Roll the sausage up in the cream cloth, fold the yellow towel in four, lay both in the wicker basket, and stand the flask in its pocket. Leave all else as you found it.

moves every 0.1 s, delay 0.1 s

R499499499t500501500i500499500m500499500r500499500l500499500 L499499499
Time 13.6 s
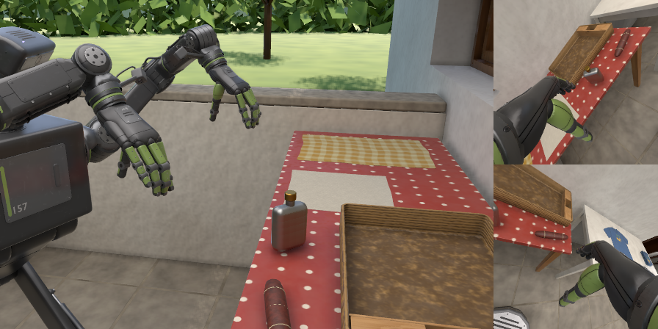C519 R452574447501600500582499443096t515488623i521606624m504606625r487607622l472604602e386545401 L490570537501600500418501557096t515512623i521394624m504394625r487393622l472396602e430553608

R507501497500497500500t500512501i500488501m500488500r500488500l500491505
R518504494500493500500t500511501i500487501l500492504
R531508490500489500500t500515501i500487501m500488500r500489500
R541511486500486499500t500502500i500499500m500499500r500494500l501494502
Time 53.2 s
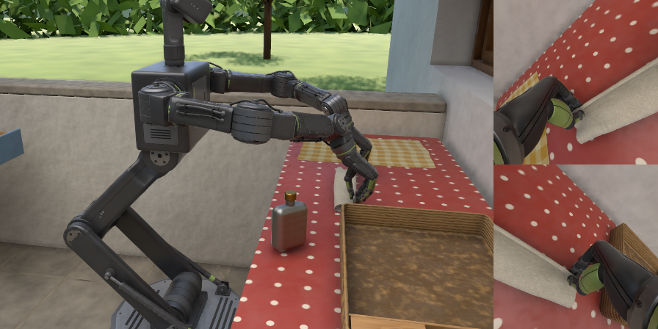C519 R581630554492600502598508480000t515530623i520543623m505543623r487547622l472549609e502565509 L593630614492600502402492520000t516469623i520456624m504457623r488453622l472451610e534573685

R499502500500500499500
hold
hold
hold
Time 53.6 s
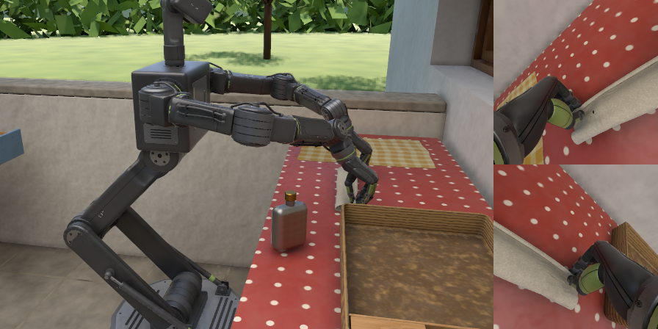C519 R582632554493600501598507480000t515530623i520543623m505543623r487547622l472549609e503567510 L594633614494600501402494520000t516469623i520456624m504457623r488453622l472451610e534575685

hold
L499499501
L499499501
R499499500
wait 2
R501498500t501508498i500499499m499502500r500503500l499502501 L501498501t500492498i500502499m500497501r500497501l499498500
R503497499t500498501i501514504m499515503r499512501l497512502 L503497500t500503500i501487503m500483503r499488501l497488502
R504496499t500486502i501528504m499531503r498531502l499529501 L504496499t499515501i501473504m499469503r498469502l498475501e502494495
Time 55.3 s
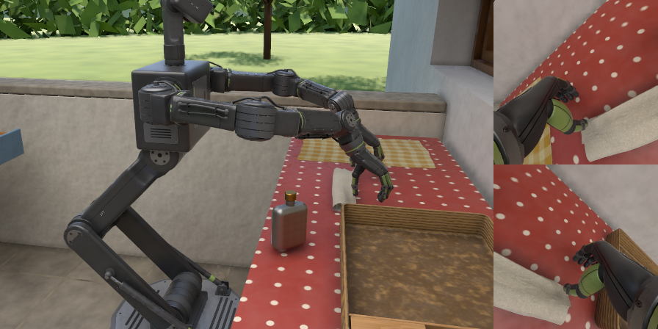C519 R588624553494600501598506480053t515512625i521581626m504581625r488581622l472584609e504563512 L600625613495600501402495520054t515488624i521419626m504419626r488419622l472416609e535570682

R493463501 L493464502499500497500
R486465501500500498500 L487465506500499497500
R480467500500500498500 L480466510500499498500e495482516
R472470499500499499500e485483485 L472470515
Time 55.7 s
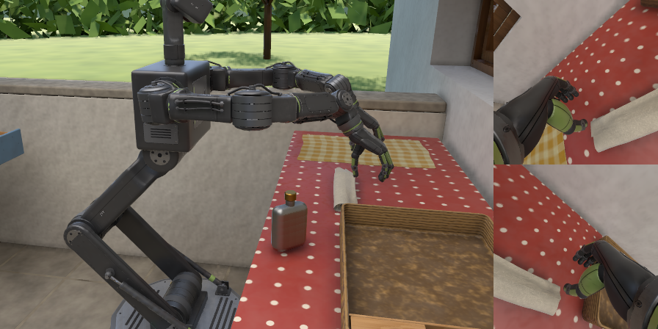C519 R585610553499600500598501480054t515512625i521581626m504581625r488581622l472584609e501556509 L598610614500600500402500520054t515488624i521419626m504419626r488419622l472416609e534564686

R465472499e482483483 L466473518500499500500
R463474499500499500500e481486483 L464475519
R464478499e482490485 L465478519500499501500
R471482499500499501500e485490489 L471482516500499501500
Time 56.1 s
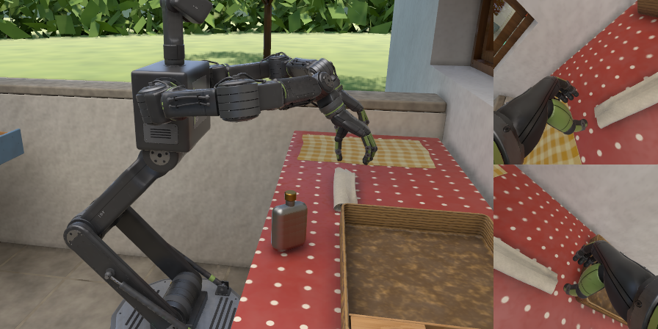C519 R572598553501600500598499481054t515512625i521581626m504581625r488581622l472584609e493549501 L585598622501600500402501519054t515488624i521419626m504419626r488419622l472416609e530557698

R479487500e490494493 L479486511500499501500
R489493500500499501500 L489493506
L496497502
hold
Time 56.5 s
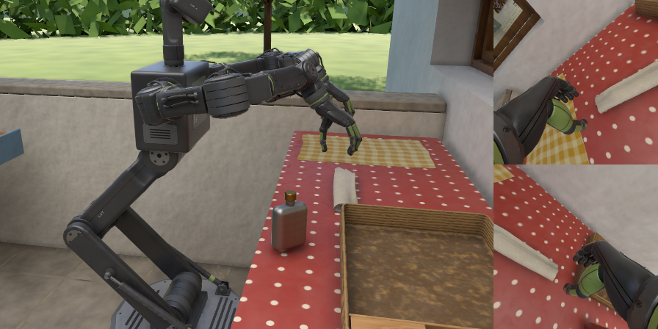C519 R562592553500600500598500483054t515512625i521581626m504581625r488581622l472584609e488547498 L575593627501600500401501517054t515488624i521419626m504419626r488419622l473416609e526555704

hold
hold
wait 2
R498499501
L499499499
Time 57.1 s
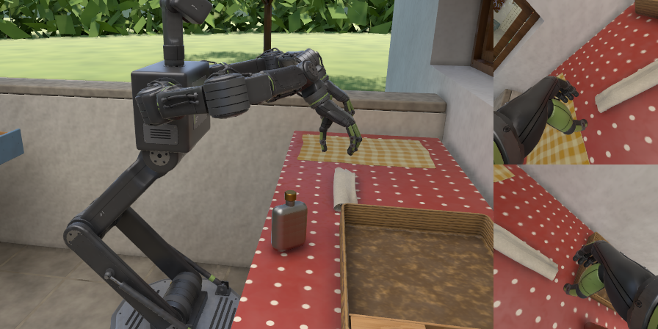C519 R562592553500600500599500483054t515512625i521581626m504581625r488581622l472584609e488547498 L575593627500600500402500517054t515488624i521419626m504419626r488419622l473416609e526555704

R499498500
hold
R499499500
hold
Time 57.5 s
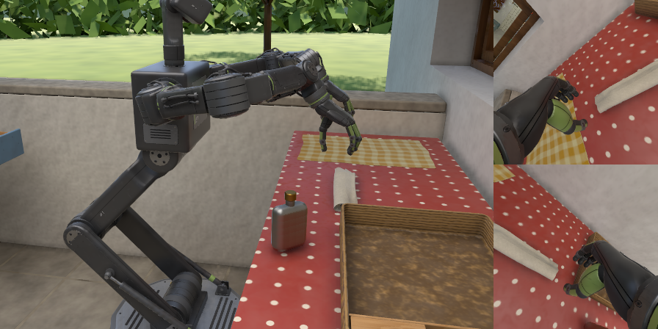C519 R562592553500600500599500483054t515512625i521581626m504581625r488581622l472584609e488547498 L575593626500600500402500517054t515488624i521419626m504419626r488419622l473416609e526555704

Le498490501
Le497485501
Le498487499
hold
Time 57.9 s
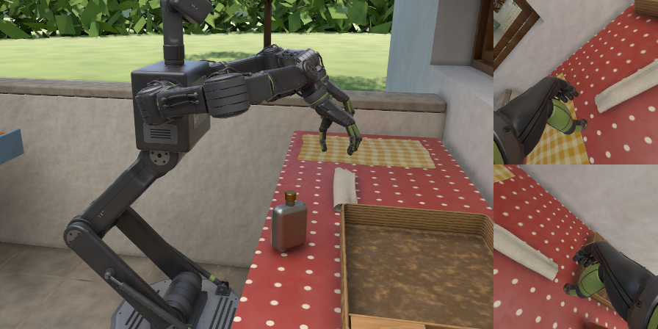C519 R562592553500600500599500483054t515512625i521581626m504581625r488581622l472584609e488547498 L575593627500600500402500517054t515488624i521419626m504419626r488419622l473416609e525551704

L499499501
hold
hold
hold
B500502500
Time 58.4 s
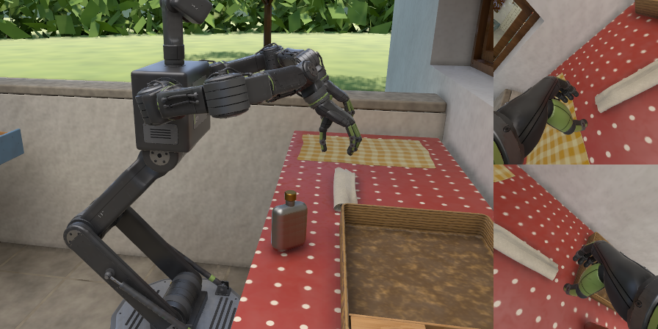C519 R562592553500600500599500483054t515512625i521581626m504581625r488581622l472584609e488547498 L575593627500600500402500517054t515488624i521419626m504419626r488419622l473416609e525550704

B501508500
B503517499
B504526499
B505534499
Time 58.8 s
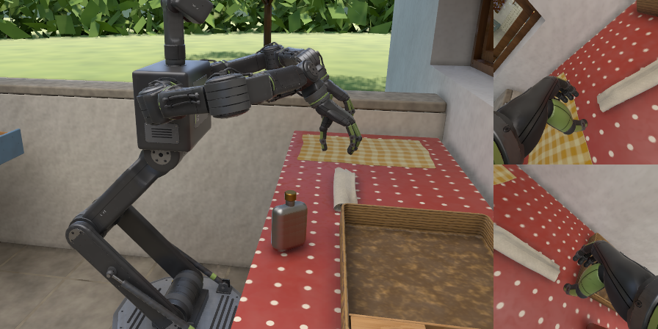C519 R563592556500600501598500483054t515512625i521581626m504581625r488581622l472584609e489547501 L577592630501600500402500518054t515488624i521419626m504419626r488419622l473416609e526550707

B506541499
B507547499
B507553498
B508557498
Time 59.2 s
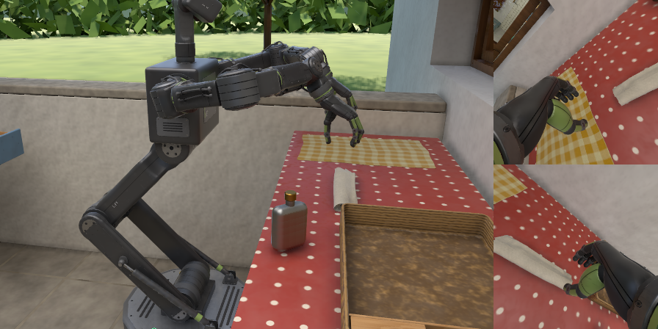C519 R569592574500600500598500482054t515512625i521581626m504581625r488581622l472584609e494546517 L583593648500600500402500518054t515488624i521419626m504419626r488419622l473416609e532550724

B509561498
B509564498
B509566498
B510566498
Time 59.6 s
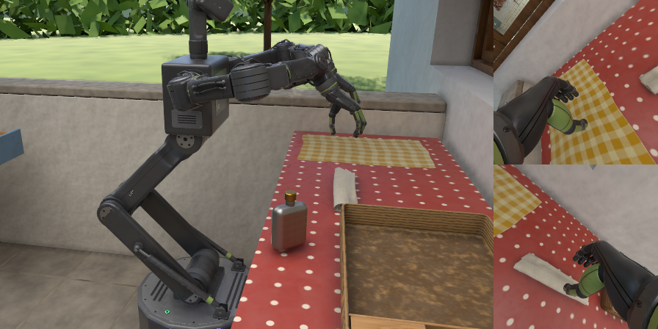C519 R577592599500600500598500482054t515512625i521581626m504581625r488581622l472584609e502547542 L591593673500600500402500519054t515488624i521419626m504419626r488419622l473416609e541550748

B510565498
B509563498
B509561498
B508557498
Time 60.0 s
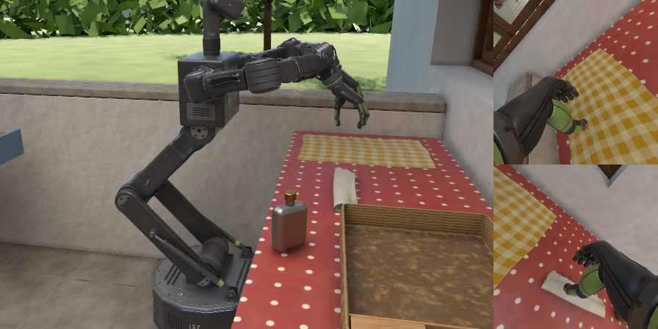C519 R586592625500600500598500481054t515512625i521581626m504581625r488581622l472584609e510547568 L601593699500600500402500519054t515488624i521419626m504419626r488419622l473416609e550550774

B507552499
B507546499
B506540499
B505533499
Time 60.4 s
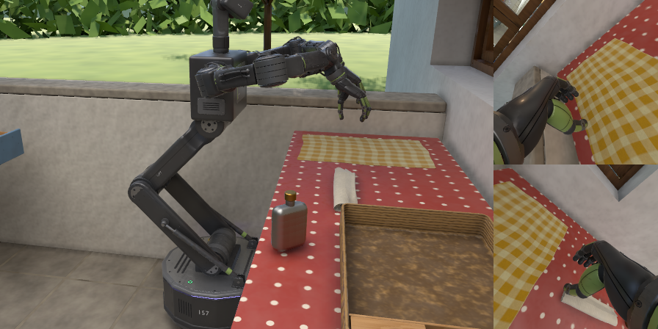C519 R593592646500600500598500481054t515512625i521581626m504581625r488581622l472584609e517547590 L608593720500600499402500519054t515488624i521419626m504419626r488419622l473416609e558550796

B503525499
B502516499
B501507500
hold
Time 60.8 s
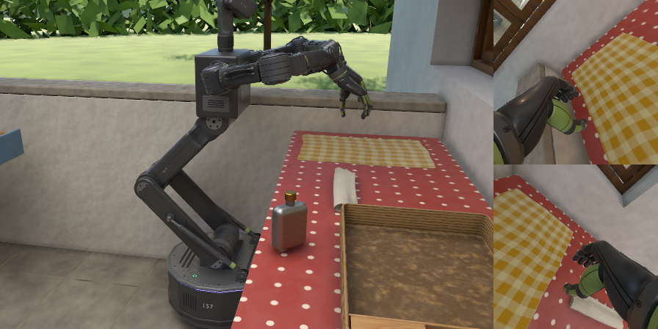C519 R596592655500600500598500480054t515512625i521581626m504581625r488581622l472584609e520547600 L611593729500600499402500520054t515488624i521419626m504419626r488419622l473416609e562550806

hold
hold
hold
hold
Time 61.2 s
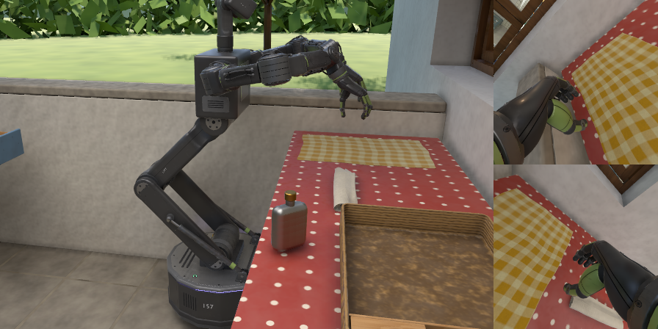C519 R596592654500600500598500481054t515512625i521581626m504581625r488581622l472584609e521547601 L611593727500600500402500520054t515488624i521419626m504419626r488419622l473416609e562550806

L499499501
hold
hold
R504511501 L504511500
R509524502500500499500 L509524501
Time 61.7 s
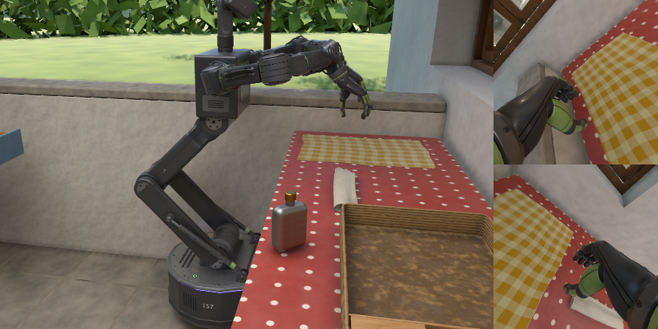C519 R596592654500600500598500481054t515512625i521581626m504581625r488581622l472584609e521547601 L611593728500600500402500520054t515488624i521419626m504419626r488419622l473416609e562550807

R515535503 L514535501500500499500
R517540504500500499500 L516540501
R517543505 L516543501e505518494
R517542504499499498500 L516542501500499499500
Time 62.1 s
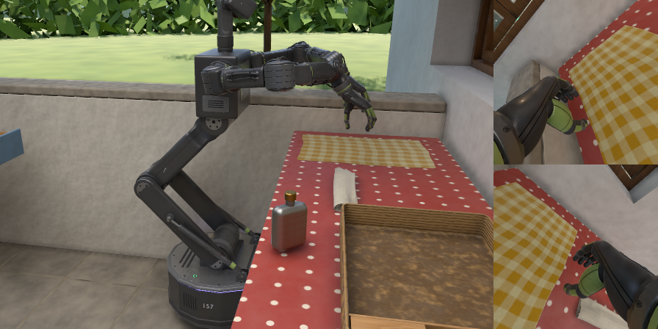C519 R602606656500600500598500481054t515512625i521581626m504581625r488581622l472584609e526553603 L617607728501600500402501520054t515488624i521419626m504419626r488419622l473416609e564557806

R517541503 L516541501
R516539503500500498500 L515539501499500498500
R512532503 L511532501
R507524502 L506524500
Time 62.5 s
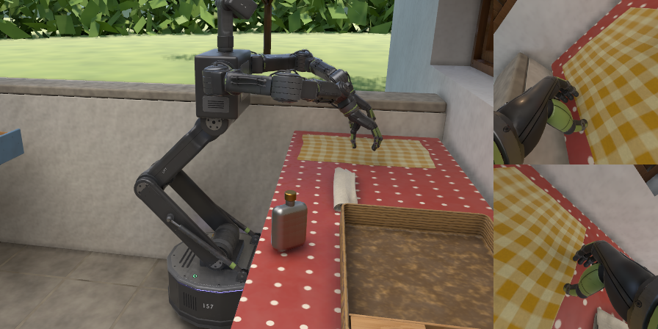C519 R610624657502600500598498481054t515512625i521581626m504581625r488581622l472584609e531563608 L624625728502600500402502519054t515488624i521419626m504419626r488419622l473416609e566566803

R503517501 L502517500
R500513500 L500513500
R499512500 L499512500e501503497
R499510500 L500510500
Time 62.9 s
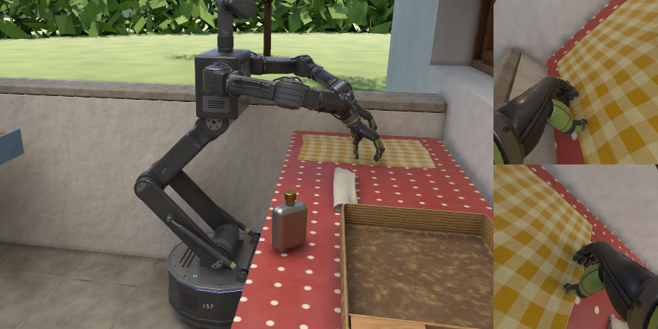C519 R613633658502600500598498481054t515512625i521581626m504581625r488581622l472584609e533567610 L626634728502600499402503519054t515488624i521419626m504419626r488419622l473416609e566571802

R499507500 L499507501
hold
Lt501499500m500499499
hold
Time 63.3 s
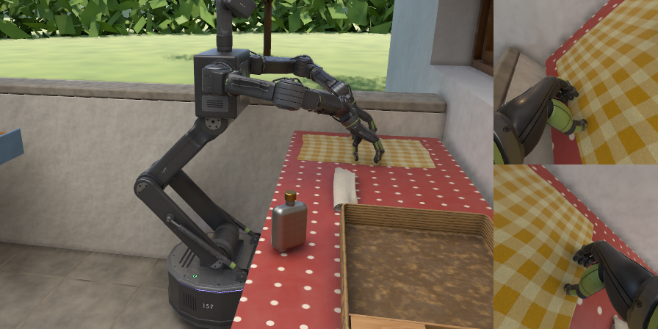C519 R613634658503600500598497481054t515512625i521581626m504581625r488581622l472584609e534568610 L626635728503600499402503519054t514488624i521419626m504419626r488419622l473416609e567570801

Rt501505500i500495500m500495500r500495500l500495500 Lt501493500i500505500m500505500r500505500l500505500
R500506499499500499500 L501505501t501494501m500504501
R501505499i500495500m500495500r500495500l500495500 L502505500i500505500m500504501r500505500
R502505498i500494500m500495500r500494500l500495500 L503505500i500506500m500505500r500506499l500504500
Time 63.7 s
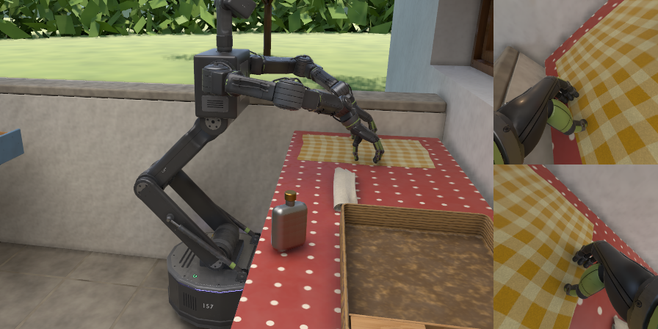C519 R613634658502600500598498481051t514512624i521578626m504577625r488578622l472580609e534568611 L626635728502600499402502519050t514487624i521422626m504422625r488422622l472420609e567570801

R503505498i500494500m500495500r500494500l500495500 L503505500t501495500i500506500m500505500r500506499l500505500
R503505498i500494500m500495500r500494500l500495500 L503505500i500506500m500506500r500506500
R503505499t500501500i500494500m500495500r500494500l500495500 L503505500t501500500i500506500m500505500r500504500l500505500
R503505499i500494500m500495500r500494500l500495500 L503505500i500506500m500505500r500504500l500505500
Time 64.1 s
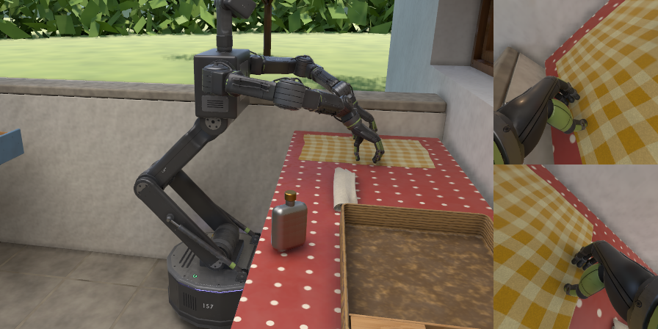C519 R614634658502600500598498481044t515512624i521571626m504572625r488571622l472574609e534568611 L628635728502600499402502519044t514487625i521429626m504427626r488429621l472425609e567570800

R503505498i500494500m500495500r500494500l500495500 L503505501i500506500m500505500r500505500l500505500
R502505498i500494500m499495500r500494500l500495500 L502505501i500507500m500505500r500505500l500505500
R502505498i500494500m499495500r500494500l500495500 L502505500i500507500m500505500r500505500l500505500
R502505498t501504500i500494500m500495500r500494499l500495500 L502505500i500507500m500505500r500505500l500505500
